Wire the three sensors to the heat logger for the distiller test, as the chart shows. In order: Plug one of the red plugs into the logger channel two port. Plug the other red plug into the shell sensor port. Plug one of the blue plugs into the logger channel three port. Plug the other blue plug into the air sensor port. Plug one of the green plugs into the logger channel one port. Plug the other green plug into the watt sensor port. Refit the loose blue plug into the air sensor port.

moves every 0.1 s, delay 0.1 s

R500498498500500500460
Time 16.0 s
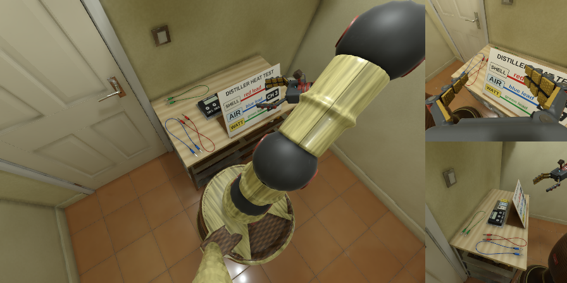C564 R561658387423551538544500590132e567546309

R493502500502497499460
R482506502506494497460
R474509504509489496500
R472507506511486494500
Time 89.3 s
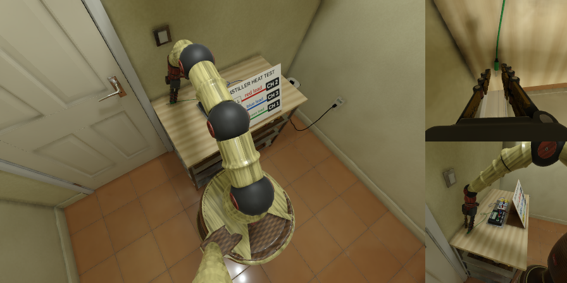C564 R441726440475597495532504405027e494598363

R500516499
R501516499499502500500
R501514498
R501511498
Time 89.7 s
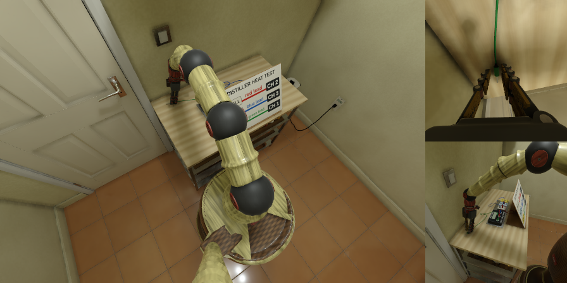C564 R441733440475597493526499403027e493605365

hold
R500502499501500500472
hold
hold
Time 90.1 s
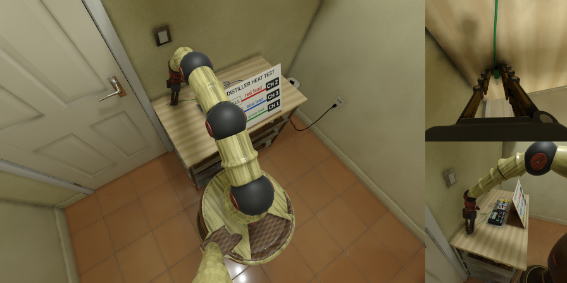C564 R441735441476597493526500403028e492607367

hold
R500502499
hold
hold
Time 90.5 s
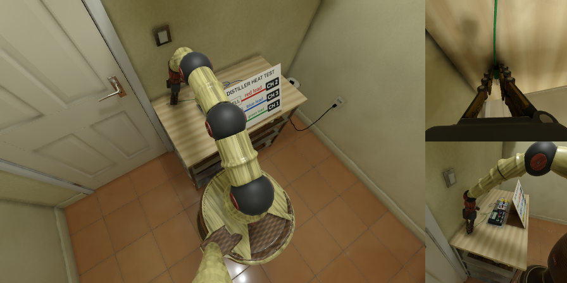C564 R440735441476597493526499403014e492607367

hold
hold
hold
hold
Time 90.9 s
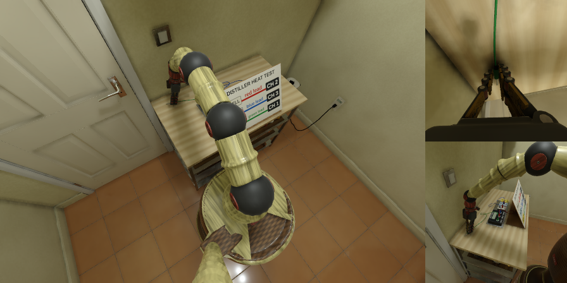C564 R440735441476597493526499403013e492607367

hold
R500489500501500499500
R501475500501500497500
R508460500502499492500
R518455499502498488500
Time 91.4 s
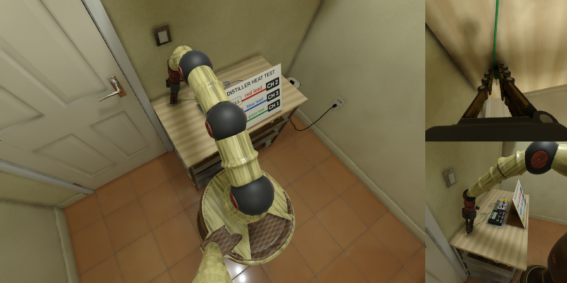C564 R441732440477597494525500403013e492604365

R529456503502498485500
R537461507501499484500
R544467512501500483500
R547471514502500483500
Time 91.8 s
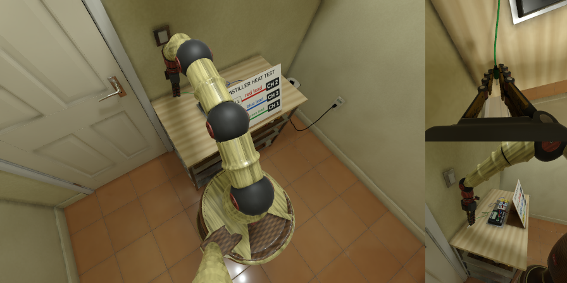C564 R451715442495600496527498404012e493593362

R549475514502501483500
R550477514503501484500
R552480513503502483500
R552482513503502483500
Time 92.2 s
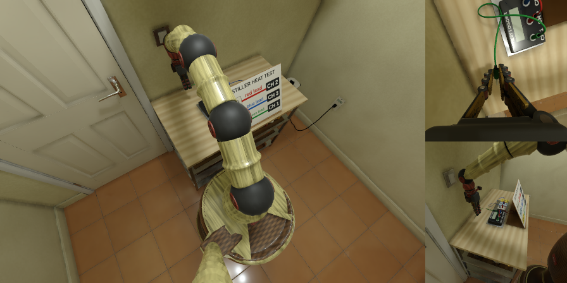C564 R467707446514599498526495403012e496590361

R552485513502503483500
R553487513502503483500
R554489513502502483500
R554489513503502483500
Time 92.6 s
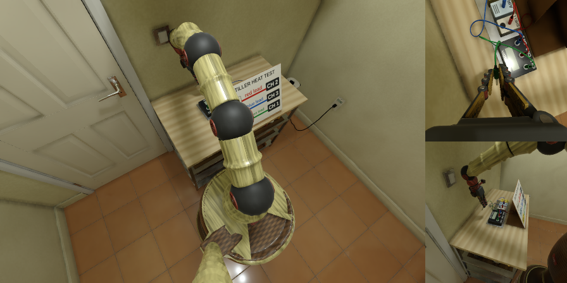C564 R490700452537593500521492402012e499590363

R555490512503503483500
R555493510503503482500
R554495509503503482500
R554496509503503481500
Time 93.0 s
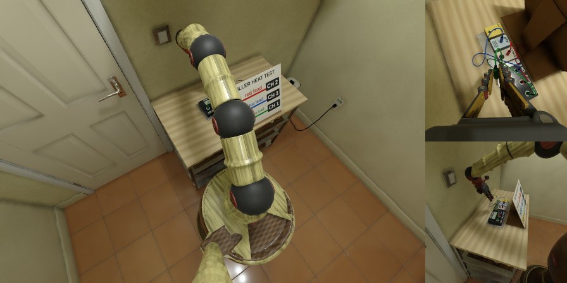C564 R509697457554584501516491402012e502594366

R555496508503503481500
R556497507503503481500
R556497506503502480500
R555498505503502480500
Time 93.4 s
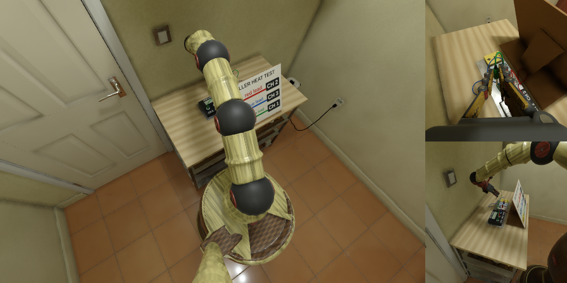C564 R530696461573569501509491401012e507601370

R551499503503502480500
R547501502504502481500
R540507501504500482500
R532513499503499483500
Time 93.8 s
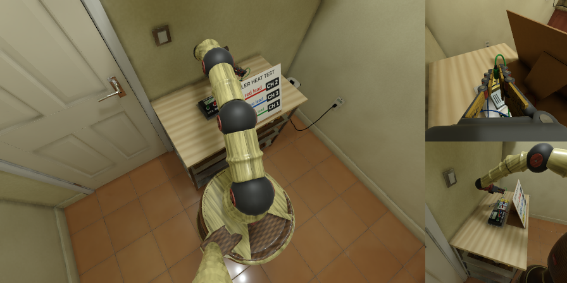C564 R553696463589546500503493400012e511611374

R520517498502499486500
R510517498502499489500
R503511498502499493500
hold
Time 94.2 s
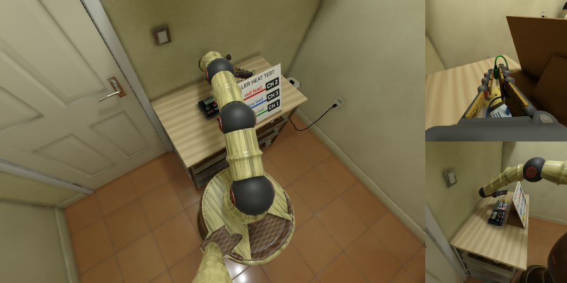C564 R562702463596529501503496400012e513624377

hold
hold
hold
hold
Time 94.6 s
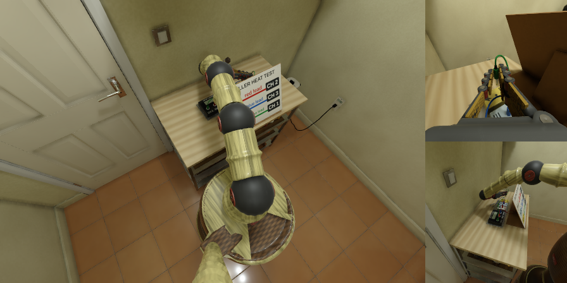C564 R562704463597525502503497400012e512626377

R496511499502500499500
R494522499504500498500
R494528498
R498522499
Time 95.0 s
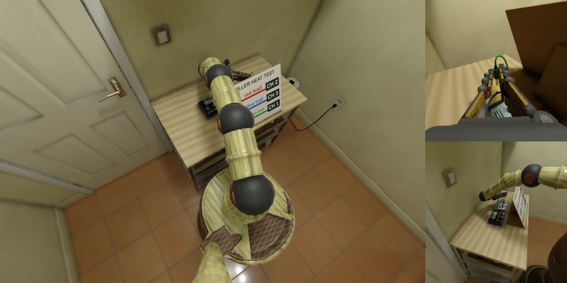C564 R561707464597525502503498400012e511631378

R503515498
R506510498
R506506498
R503505498501500502500
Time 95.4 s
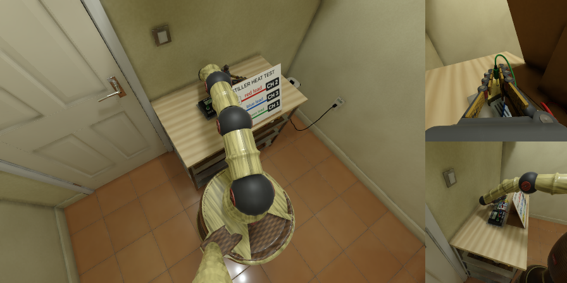C564 R562716463597523503503500400012e512638377

R501502498500500508500
R500502498500500516500
R500499499499500521500
R499495499499500523500
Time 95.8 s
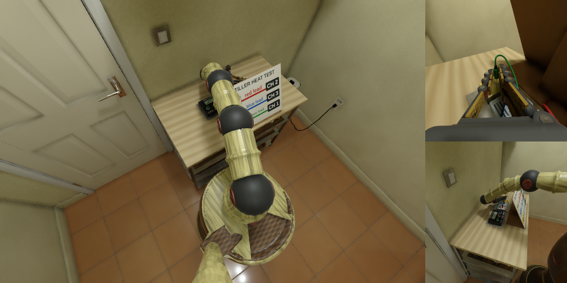C564 R563718464596529503503500400013e514634378

R498494499500500523500
R499494499500500522500
R500495499499500521500
R500495499499500522500
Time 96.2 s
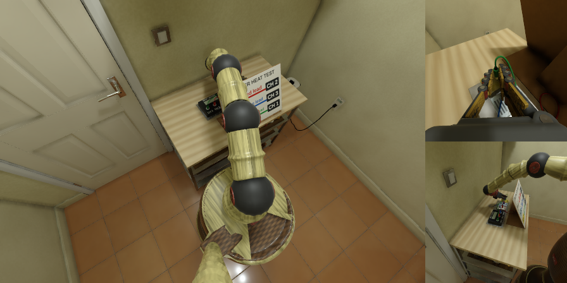C564 R563718464581559503503500400012e519616376

R500495499500500522500
R501495498500500522500
R501495499500500521500
R502497499499500520500
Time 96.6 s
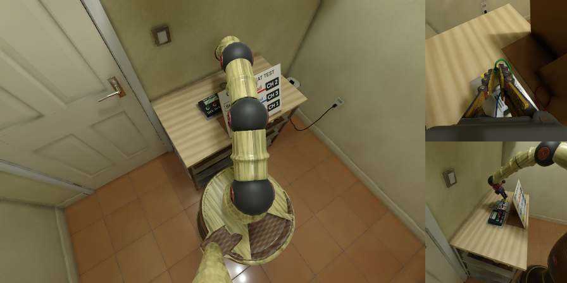C564 R563717464560580502503500400012e527604374

R501503499500500513500
R500510498
R499515498501499501500
R499518499
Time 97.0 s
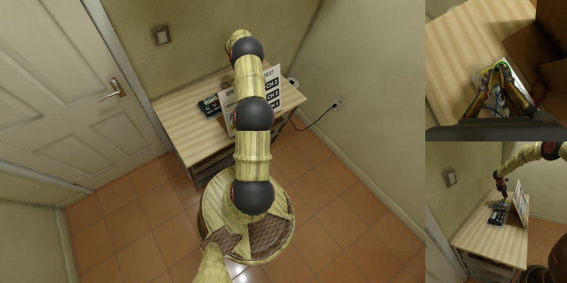C564 R563716465545589501502500400012e532600374

R501513499
R501515499
R502519499
R502520499
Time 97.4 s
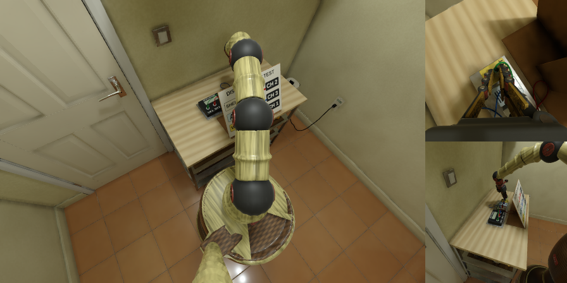C564 R563718466545589501503500400012e533603376

R502515499
hold
hold
R502505499
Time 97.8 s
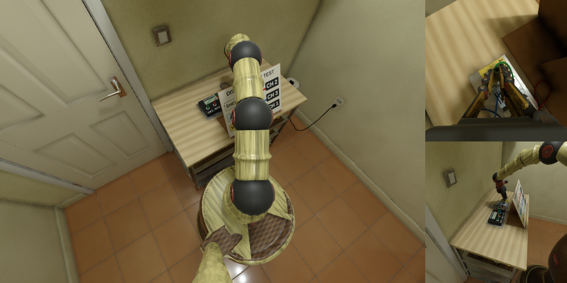C564 R563721466545589501503500400012e533604377

R502499499
R502497499
hold
hold
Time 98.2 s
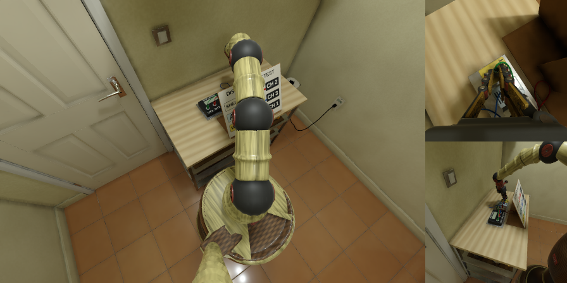C564 R563721464545590501503499400012e533603375

R501497499501500500515
hold
hold
hold
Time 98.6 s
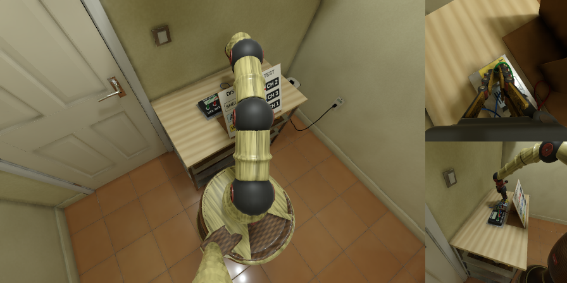C564 R563721464544590501503500400012e533602374

hold
hold
hold
hold
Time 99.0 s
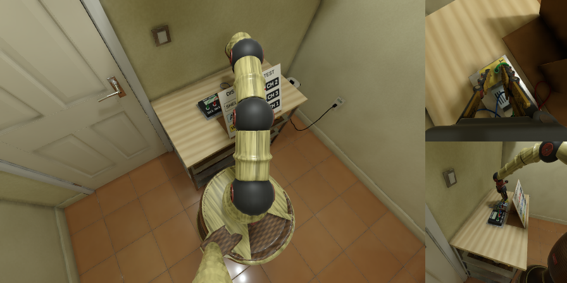C564 R563721464544590501503500400027e533602374

R495492498
R487483498
R478472498
R472464497
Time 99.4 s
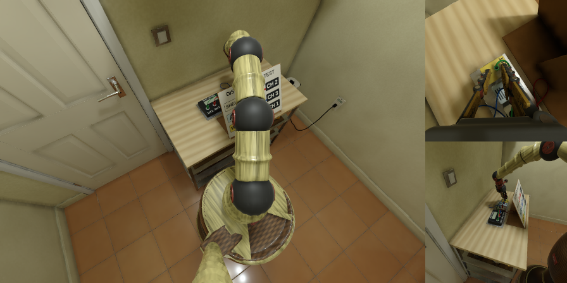C564 R560717464544590502503500400027e532600373

R471460497500500500538
R473457498
R476450501
R479448500
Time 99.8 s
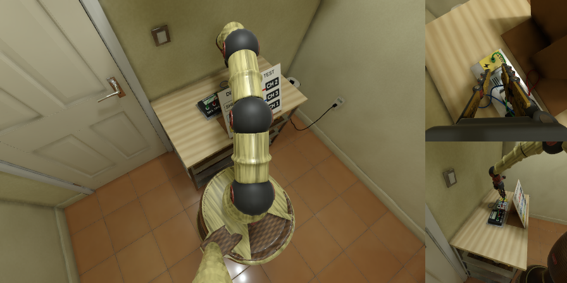C564 R551708462545589502504500400029e526592368

R487460497
R496484498
hold
hold
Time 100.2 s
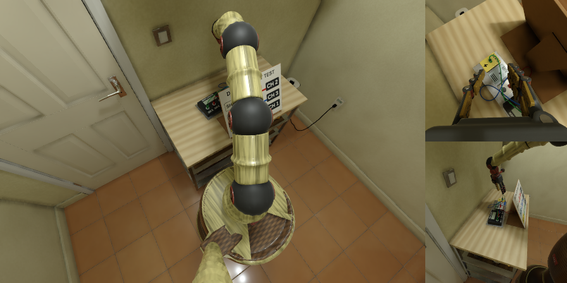C564 R546692464544590502503501400063e525585367

hold
hold
hold
R499497497
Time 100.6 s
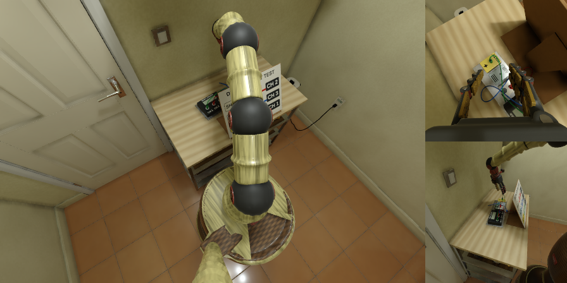C564 R546693463544590502503500400065e524586366

R499497497
R499496497
hold
hold
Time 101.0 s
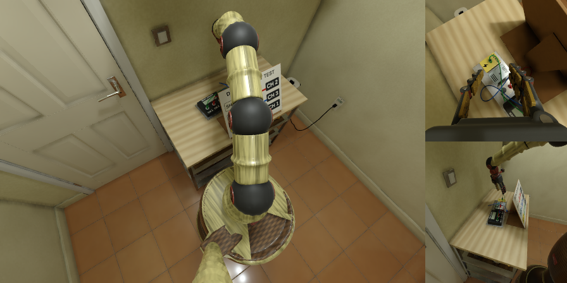C564 R546693463544590502503500400066e524585366

hold
R500489498502502501460
R499480498505504503460
R493478499508507507460
R487484499510509509500
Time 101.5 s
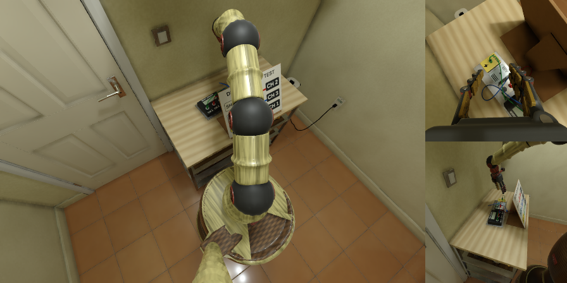C564 R546689462543590503501503400065e525582364

R483492500510511511460
R481497501510511511500
R480503500510512512500
R479507500510512512500
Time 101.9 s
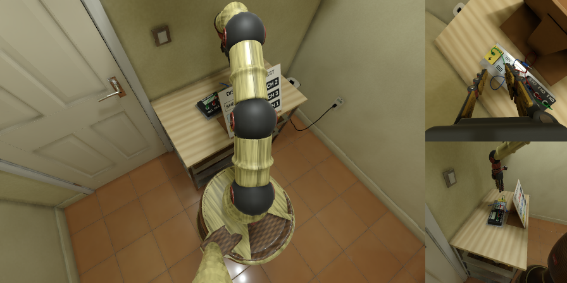C564 R540686464531594511486516402040e526576361

R479513499508513513500
R480520499508513513500
R481527499507513512500
R483531498507514512500
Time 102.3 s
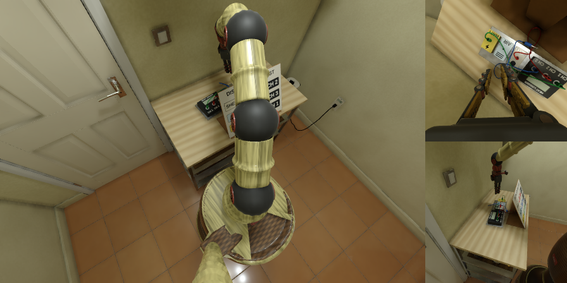C564 R531691464518597518465524409023e527574359

R485530498507514512500
R489528497507513511500
R493523497506510508500
R497518497504507506500
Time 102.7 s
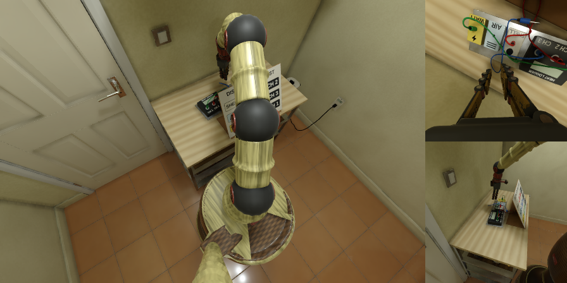C564 R525704464507597525446525420023e527578360

R499510498
R500503498501501501500
hold
hold
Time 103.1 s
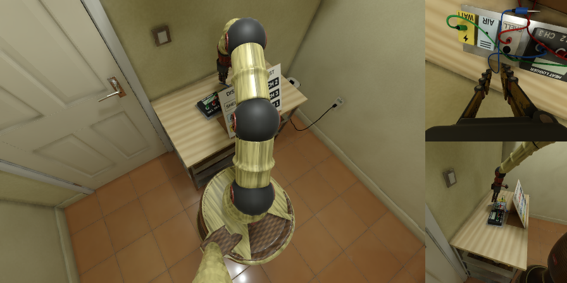C564 R524709464504596528439525425023e527579361

R500498498
hold
hold
R501499500
R501500500
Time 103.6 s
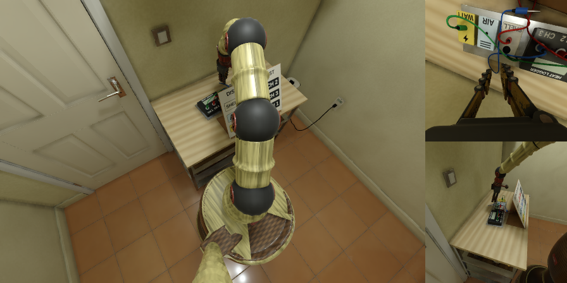C564 R525709464504596528439525425023e527579361

hold
hold
hold
R498512497
R497525496
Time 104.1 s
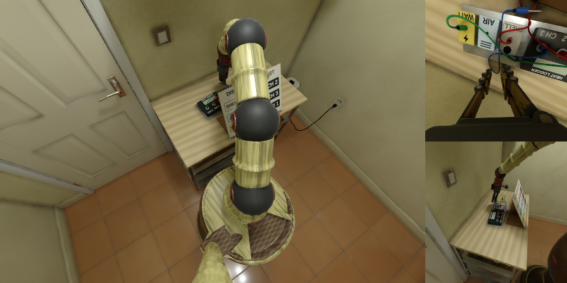C564 R525710464504596528439525425023e528580361

R499530497500500501500
R501521502
R503513502
R502507500
